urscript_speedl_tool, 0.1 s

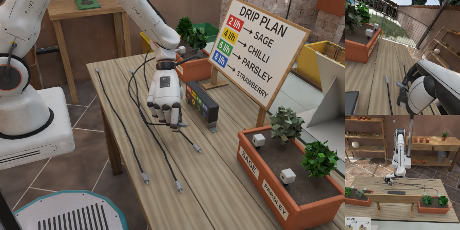R 18 621 780, 17 98 -6, -14 -3 -99, 0, tips 25 58 153, 25 88 156, 9 63 89, -15 61 79, -31 59 72. Base. Camera 683, 0 59 81, 100 0 0

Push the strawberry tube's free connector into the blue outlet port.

speedl(in_tool([-0.001, -0.078, -0.002, 0.12, 0.06, -0.93]), a=5)
rq_move(255)
set_thumb([0.000, 0.000, 0.000])
set_index([0.000, 0.000, 0.000])
set_middle([0.000, 0.000, 0.000])
set_ring([0.000, 0.000, 0.000])
set_little([0.000, 0.000, 0.000])
set_base([0.000, 0.000, 0.00])
